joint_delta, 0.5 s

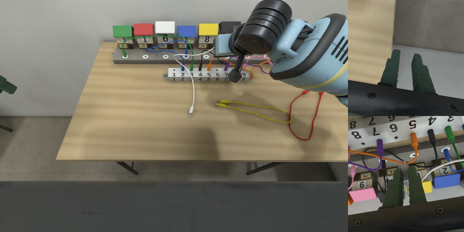R joints 103 37 -66 108 42 -84 58, 635 -162 119, 65 5 -76, -8 100 -1, 10. L joints 143 78 -93 119 98 -98 37, 435 391 183, 8 0 -100, 8 100 0, 20. Torso joints 296. Base. Head 0 60. Camera 214 0 440, 50 0 -87, 0 -100 0

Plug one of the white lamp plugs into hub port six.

R482476469437461523531490 L500500500500501500500500 B500500500 E499500
